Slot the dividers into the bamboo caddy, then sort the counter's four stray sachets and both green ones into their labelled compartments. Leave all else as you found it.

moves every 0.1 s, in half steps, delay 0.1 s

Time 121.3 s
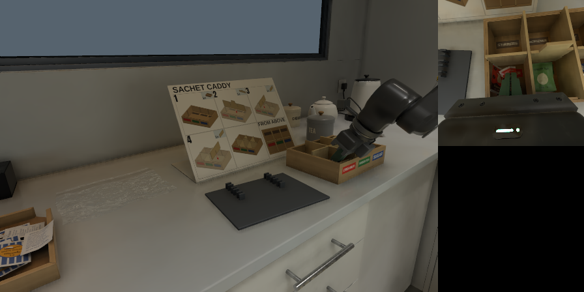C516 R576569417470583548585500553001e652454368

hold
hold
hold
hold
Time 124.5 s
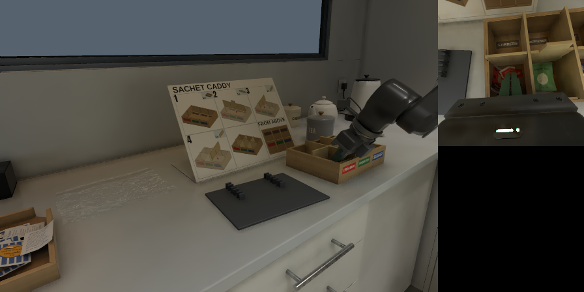C516 R576569417470583548585500553001e652454368

hold
hold
hold
hold
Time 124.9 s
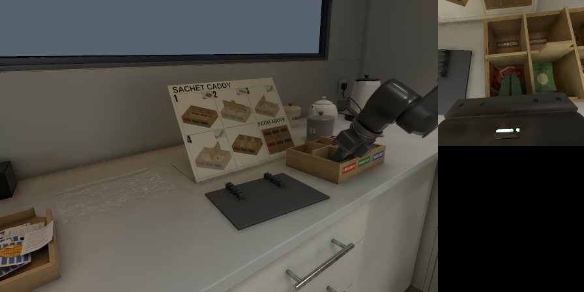C516 R576569417470583548585500553001e652454368

hold
hold
hold
hold
hold
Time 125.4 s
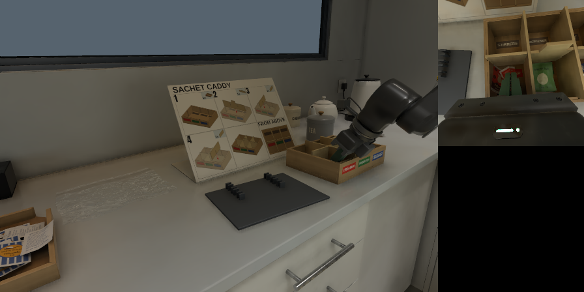C516 R576569417470583548585500553001e652454368

R501500498500500500517
hold
hold
R502498501
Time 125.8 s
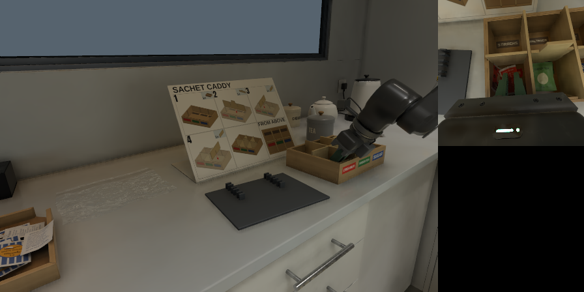C516 R576569417470583548585500553019e652454368

hold
R502480501
R501456498
R502430497
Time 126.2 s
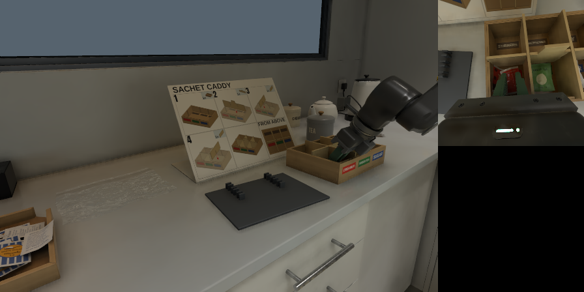C516 R576566417470583548585500553018e654454368

R505414494
R514410478
R525416459
R532422449
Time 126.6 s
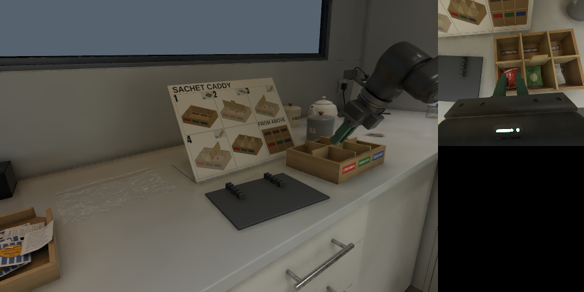C516 R578550415470583547585500553018e668451364

R532428449
R526440457
R521454468
R513474482
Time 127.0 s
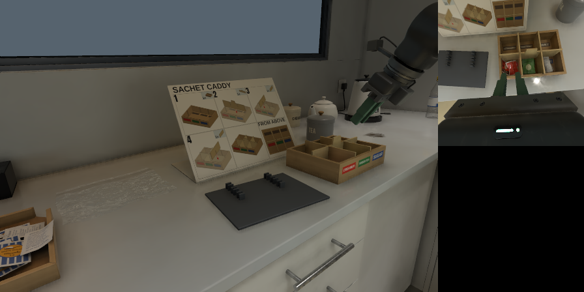C516 R585533404470583548584500554018e685451362

R504490495
hold
R499500502
hold
